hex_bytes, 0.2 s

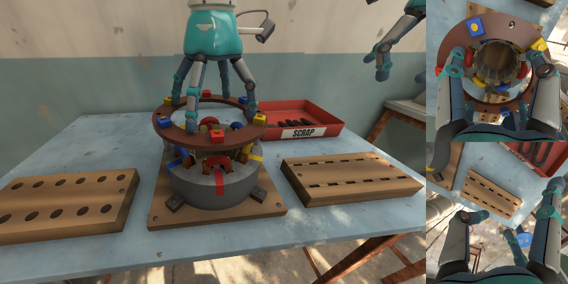R 301 56 262, 1 100 0, 99 -1 -15, 40, tips 0 -27 123, 93 0 111, 0 26 123, -96 0 109. L -1 107 257, 0 100 -1, 92 0 -40, 126, tips 0 67 122, 73 0 123, 0 -75 122, -73 0 123. Base. Head 0 36. Camera 1124, 0 58 81, 100 0 0

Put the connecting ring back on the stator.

800800800800800800AF1800800800800800800800800800800800800802808813800800800000800800800800800800800800800800800800800800800800800
